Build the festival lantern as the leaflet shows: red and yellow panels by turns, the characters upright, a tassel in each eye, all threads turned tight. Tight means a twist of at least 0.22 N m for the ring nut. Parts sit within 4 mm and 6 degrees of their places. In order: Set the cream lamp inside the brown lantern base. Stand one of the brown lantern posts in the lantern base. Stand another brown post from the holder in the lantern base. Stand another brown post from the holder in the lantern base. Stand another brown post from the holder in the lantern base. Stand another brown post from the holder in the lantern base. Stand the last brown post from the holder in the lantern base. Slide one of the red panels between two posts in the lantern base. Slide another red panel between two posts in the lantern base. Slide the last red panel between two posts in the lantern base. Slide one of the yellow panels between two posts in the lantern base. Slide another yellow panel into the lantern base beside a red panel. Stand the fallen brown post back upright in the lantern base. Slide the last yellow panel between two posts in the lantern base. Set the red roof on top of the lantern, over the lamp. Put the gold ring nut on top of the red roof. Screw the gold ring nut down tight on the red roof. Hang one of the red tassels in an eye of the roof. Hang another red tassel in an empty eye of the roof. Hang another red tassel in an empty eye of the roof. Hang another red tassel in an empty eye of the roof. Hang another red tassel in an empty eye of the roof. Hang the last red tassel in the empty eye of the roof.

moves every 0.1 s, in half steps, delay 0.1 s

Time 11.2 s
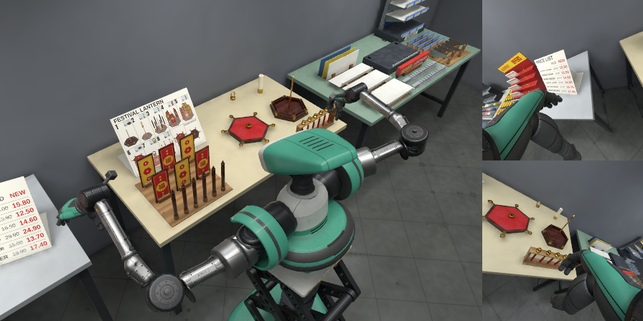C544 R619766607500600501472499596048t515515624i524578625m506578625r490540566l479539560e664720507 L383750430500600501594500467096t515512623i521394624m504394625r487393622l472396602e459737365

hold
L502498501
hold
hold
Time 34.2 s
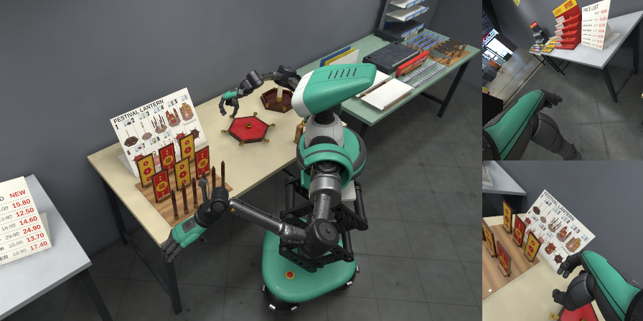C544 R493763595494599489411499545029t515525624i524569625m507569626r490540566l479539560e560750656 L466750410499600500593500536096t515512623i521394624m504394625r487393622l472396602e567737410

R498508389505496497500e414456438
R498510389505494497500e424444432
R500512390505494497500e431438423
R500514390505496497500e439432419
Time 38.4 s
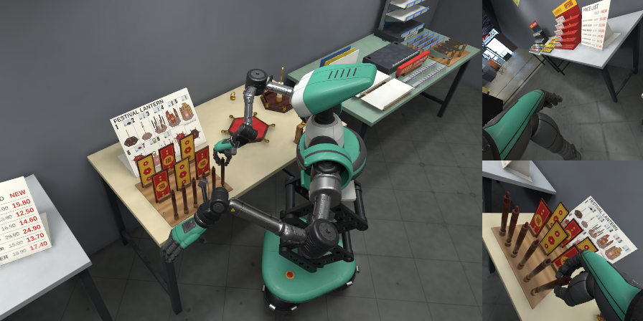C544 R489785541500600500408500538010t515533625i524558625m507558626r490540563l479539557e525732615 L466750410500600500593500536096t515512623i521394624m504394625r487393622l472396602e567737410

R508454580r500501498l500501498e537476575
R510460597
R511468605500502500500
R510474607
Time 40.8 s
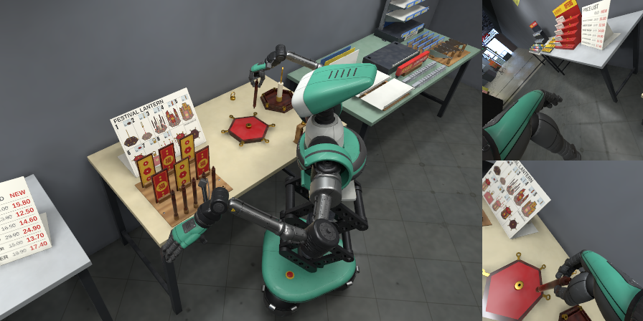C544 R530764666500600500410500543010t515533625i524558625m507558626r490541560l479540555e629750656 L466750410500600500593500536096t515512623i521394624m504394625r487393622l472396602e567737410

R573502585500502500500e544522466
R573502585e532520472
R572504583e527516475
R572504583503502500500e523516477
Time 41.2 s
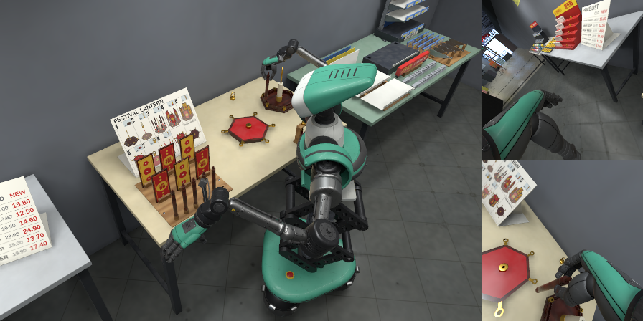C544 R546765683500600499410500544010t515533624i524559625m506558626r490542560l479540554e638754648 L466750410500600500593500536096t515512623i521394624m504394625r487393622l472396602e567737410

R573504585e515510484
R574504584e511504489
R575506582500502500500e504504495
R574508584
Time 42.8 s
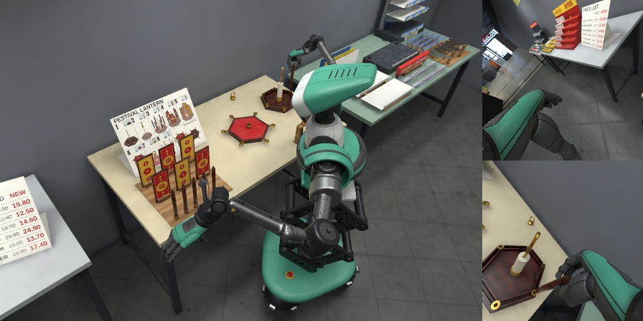C544 R586785741500600500412500547010t515533624i524559625m506558626r490542560l479540554e631753653 L466750410500600500593500536096t515512623i521394624m504394625r487393622l472396602e567737410

hold
hold
hold
R502502497
R507504495
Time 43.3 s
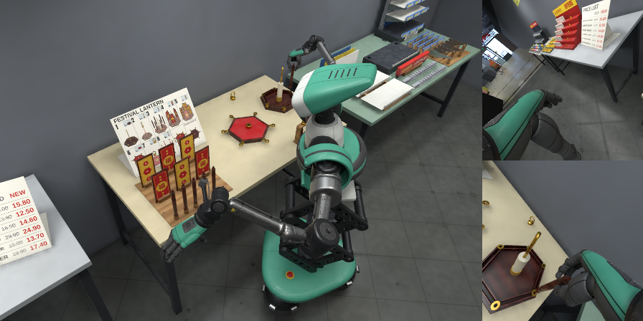C544 R585785740500600500412500547010t515533624i524559625m506558626r490542560l479540554e631753653 L466750410500600500593500536096t515512623i521394624m504394625r487393622l472396602e567737410

hold
R502502497t499505499m500497499
hold
hold
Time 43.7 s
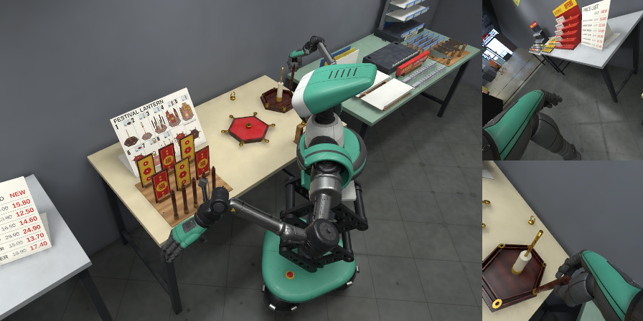C544 R586786740500600500412500547010t515533624i524559625m506558626r490542560l479540554e632754653 L466750410500600500593500536096t515512623i521394624m504394625r487393622l472396602e567737410

hold
hold
hold
R503504500
R504510501
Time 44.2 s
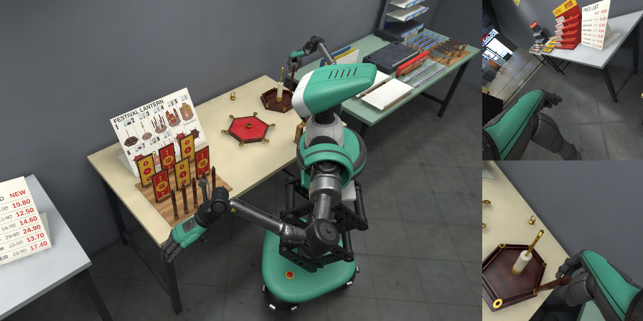C544 R586786740500600500412500547010t515533625i524559625m506558626r490542560l479540554e632754652 L466750410500600500593500536096t515512623i521394624m504394625r487393622l472396602e567737410

R504516501e496512502
R502516501
R500512500
R500508500
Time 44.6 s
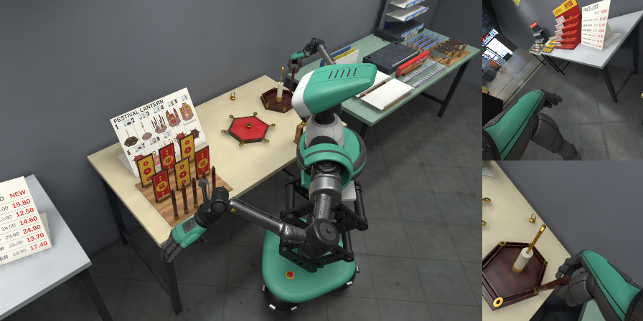C544 R587789740500600500412500547010t515533625i524559625m506558626r490542560l479540554e632756652 L466750410500600500593500536096t515512623i521394624m504394625r487393622l472396602e567737410

hold
hold
hold
R497500498
R494502495
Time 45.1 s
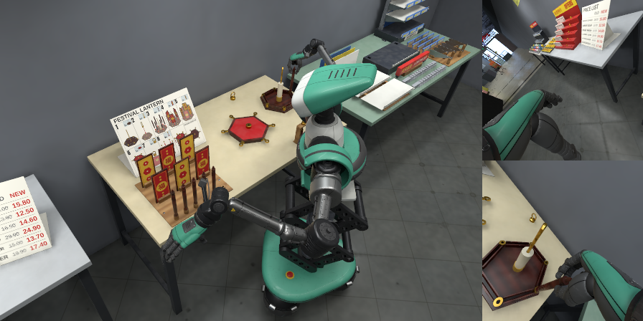C544 R587790740500600500412500547010t515533625i524559625m506558626r490542560l479540554e632756652 L466750410500600500593500536096t515512623i521394624m504394625r487393622l472396602e567737410

R495504496
R498504499t500504499m500498499
Rt500501500i500499500m500499500
Rt500499500i500501500m500501500
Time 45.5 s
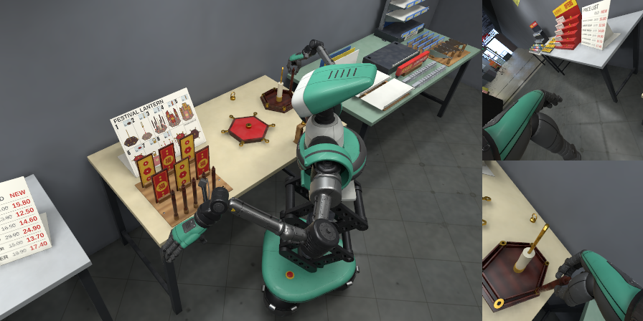C544 R586791739500600500412500547010t515533625i524559625m506558626r490542560l479540554e633757652 L466750410500600500593500536096t515512623i521394624m504394625r487393622l472396602e567737410

R500500500t500499500i500502500m500501500
Rt500498500i500502500m500502500
Rt500498500i500503500m500503500
Rt500495500i500506500m500507500r500500501l500500501
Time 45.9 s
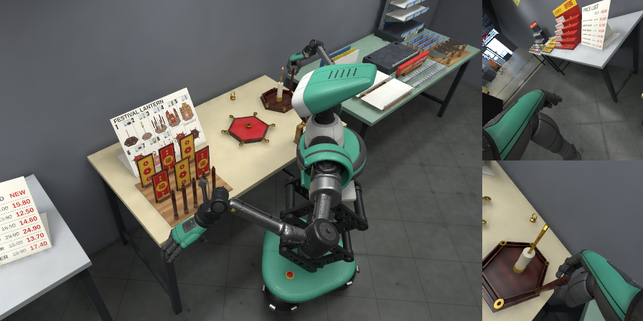C544 R586791739500600500412500547014t515531625i524560625m506559626r490542560l479540554e633757652 L466750410500600500593500536096t515512623i521394624m504394625r487393622l472396602e567737410

Rt500493500i500508500m500509499r500499503l500499502
Rt500495500r500498503l500498503
Rr500498503
Rr500500502l500500502
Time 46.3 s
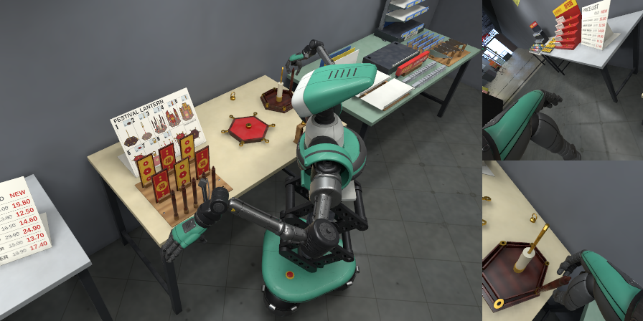C544 R586791739500600500412500547029t514525625i524569625m506569625r491540563l478539557e633757652 L466750410500600500593500536096t515512623i521394624m504394625r487393622l472396602e567737410

Rt501500500r500500502
Rl501500501
Rr499500502l501500501
hold
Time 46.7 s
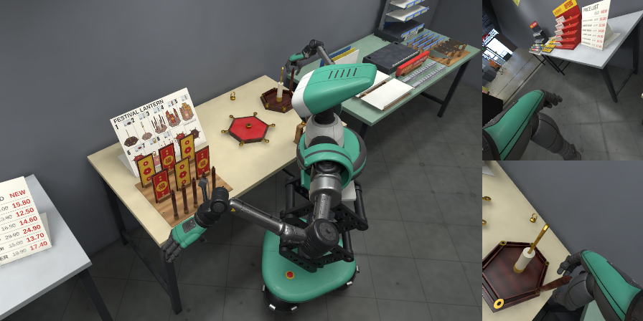C544 R586791739500600500412500547030t515524625i524569625m506569625r491540565l479539559e633757652 L466750410500600500593500536096t515512623i521394624m504394625r487393622l472396602e567737410

hold
R500492500
R500464500
R498434496
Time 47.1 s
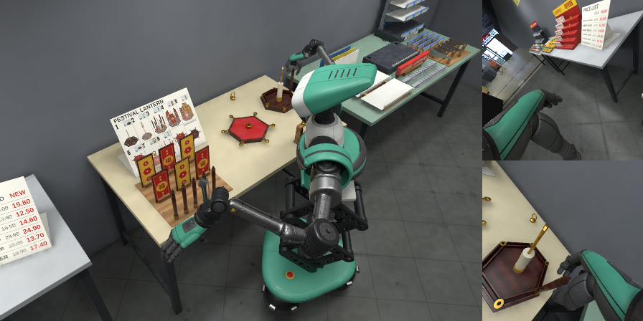C544 R586790739500600500412500547030t515524625i524569625m506569625r490540566l479539559e633757652 L466750410500600500593500536096t515512623i521394624m504394625r487393622l472396602e567737410

R491418473
R483420444498498499500
R473430421498496499500
R462442409497496500500
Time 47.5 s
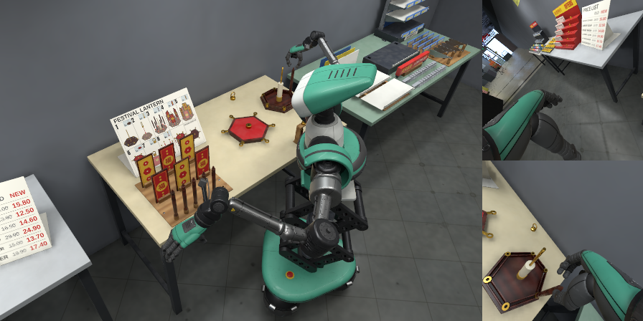C544 R583773732500600500411500546030t515524625i524569625m506569625r490540566l479539559e635753651 L466750410500600500593500536096t515512623i521394624m504394625r487393622l472396602e567737410

R452456406499496502500e526510477
R445466405499494502500e516514482
R436476406497494500500e509512489
R431480407497496500500
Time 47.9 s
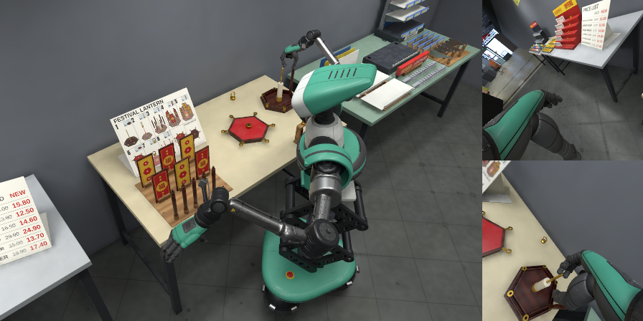C544 R573764712500600501410500544030t515524625i524569625m506569625r490540566l479539559e641755646 L466750410500600500593500536096t515512623i521394624m504394625r487393622l472396602e567737410

R429486409497496500500
R429488409497496500500
R428490410497494500500e490498510
R428490410e483496515
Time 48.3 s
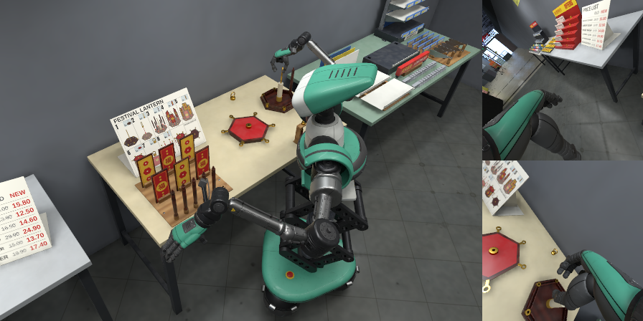C544 R560761696500600500409500542030t515524625i524569625m506569625r490540566l479539559e642754645 L466750410500600500593500536096t515512623i521394624m504394625r487393622l472396602e567736410

R428490410499496502500e480490520
R428488410500496500500e475484526
R430490412500494500500e464482530
R430490412e456482534
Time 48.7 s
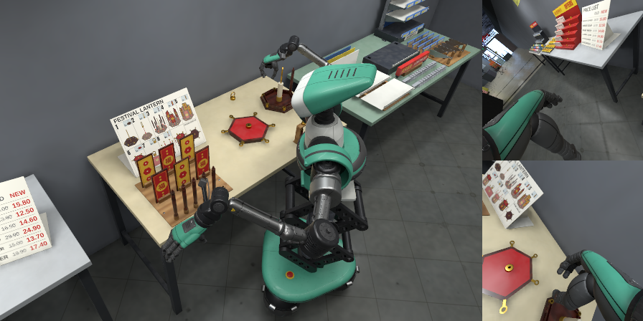C544 R542759675500600501408500538030t515524625i524569625m506569625r490540566l479539559e638752649 L466750410500600500593500536096t515512623i521394624m504394625r487393622l472396602e567737410

R430490412497496500500
R430490412497496500500
R431490410500496500500
R432492411500496500500
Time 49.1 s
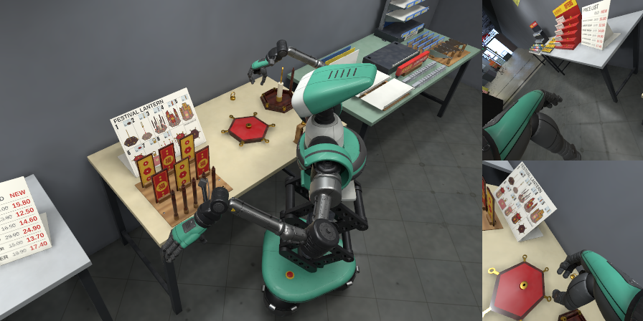C544 R527757656500600500407500536030t515524625i524569625m506569625r490540566l479539559e627747657 L466750410500600500593500536096t515512623i521394624m504394625r487393622l472396602e567737410

R434492410500496500500
R435492408500496500500
R439496403499496502500
R444498403499496502500
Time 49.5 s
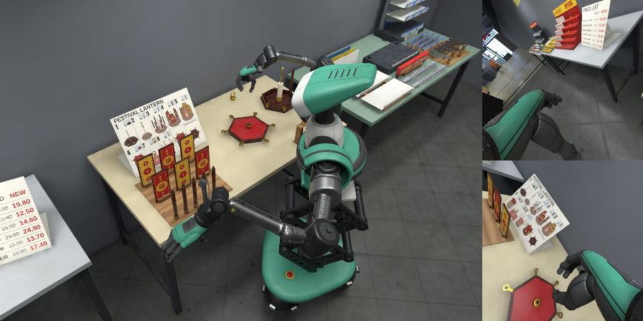C544 R512755636501600500406501533030t515524625i524569625m506569625r490540566l479539559e609740664 L466750410500600500593500536096t515512623i521394624m504394625r487393622l472396602e567737410

R451502400500494500500
R456504397
R462508393500496500500e397474485 Le498500499
R466510392500496500500
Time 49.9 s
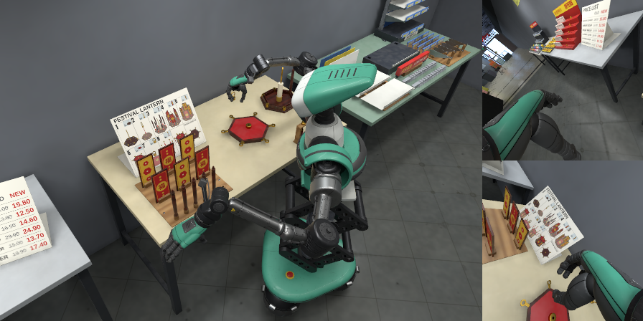C544 R501756615500600500405500530030t515524625i524569625m506569625r490540566l479539559e586735665 L466750410500600500593500536096t515512623i521394624m504394625r487393622l472396602e567737410

R469510394500496500500
R470514392500496500500
R471512391499496502500e402478450
R471512391499496502500e406476441
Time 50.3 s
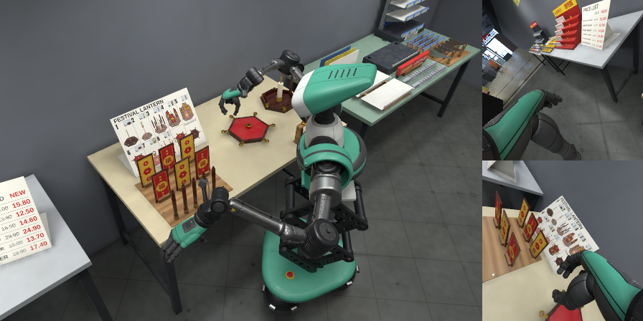C544 R494759591501600500404500527030t515524625i524569625m506569625r490540566l479539559e564730658 L466750410500600500593500536096t515512623i521394624m504394625r487393622l472396602e567737410

R473512392499496502500
R473512392500496500500
R471514391500496500500
R471516391499494502500
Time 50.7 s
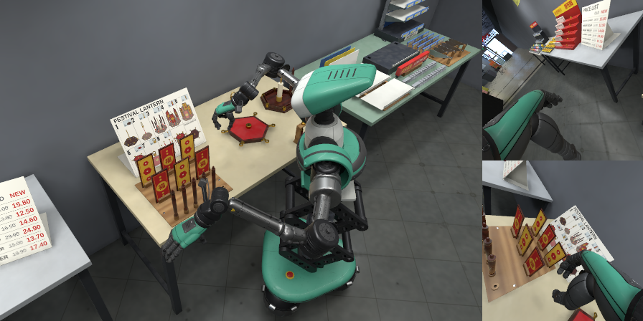C544 R488761568501600500403501524030t515524625i524569625m506569625r490540566l479539559e544726644 L466750410500600500593500536096t515512623i521394624m504394625r487393622l472396602e567737410

R473516392e440492415
R473520392499496502500e446492407
R473528395499496502500e453500407
R476540402500496500500e461512413
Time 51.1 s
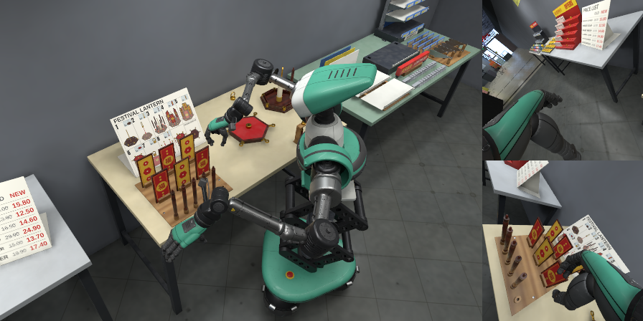C544 R482765545500600500402500521030t515524625i524569625m506569625r490540566l479539559e530725625 L466750410500600500593500536096t515512623i521394624m504394625r487393622l472396602e567737410

R480546428500496500500
R486546456
R494536482
R499518494
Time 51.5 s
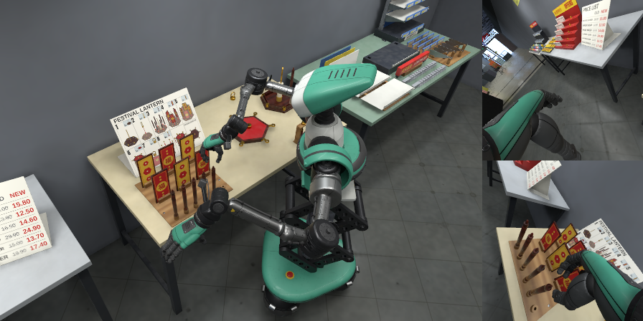C544 R478774532501600501402501519030t515524625i524569625m506569625r490540566l479539559e524728611 L466750410500600500593500536096t515512623i521394624m504394625r487393622l472396602e567737410

R502508501
hold
hold
hold
R503516502
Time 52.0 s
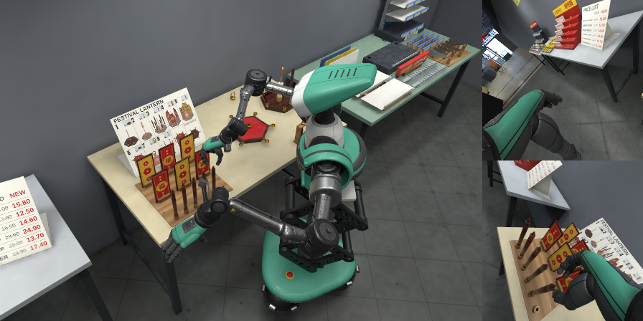C544 R478777531500600500402500519030t515524625i524569625m506569625r490540566l479539559e523729610 L466750410500600500593500536096t515512623i521394624m504394625r487393622l472396602e567737410

R506536502
R506548502
R503550500t500504500i500497500m500497500e499516502
R503546500t500510500i500492500m500492500
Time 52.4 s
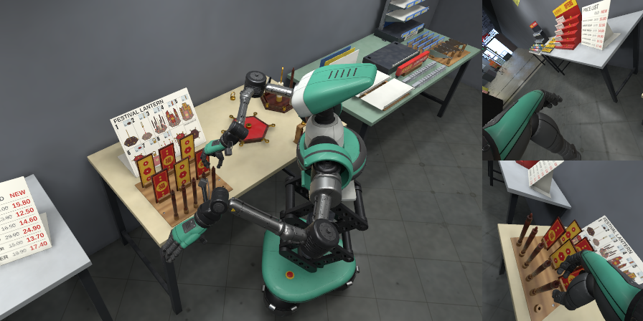C544 R479783531500600500402500519030t515524625i524569625m506569625r490540566l479539559e523732611 L466750410500600500593500536096t515512623i521394624m504394625r487393622l472396602e567737410

R501540498t500511500i500488500m500488500
R500524500t500505498i499498499m500498499r500500499
R500508500t500502500i499498500m500499500r501500500
Rt500503499i499498500m500498500
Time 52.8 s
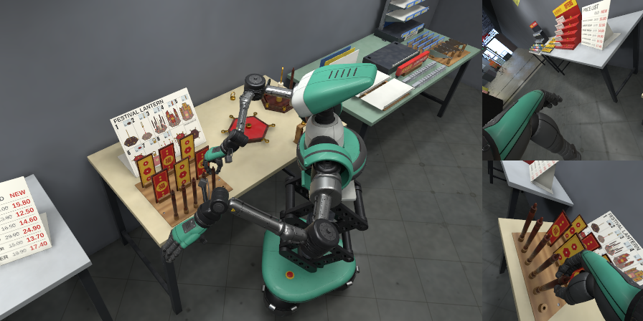C544 R479791531500600500402500519012t515534625i524560625m506560625r490540566l479539559e523735610 L466750410500600500593500536096t515512623i521394624m504394625r487393622l472396602e567737410

Rt500506499i500495500m500496500r500501498l500501498
Rr500500497l500500497
Rm500497499
R500496500r500500497l500500498
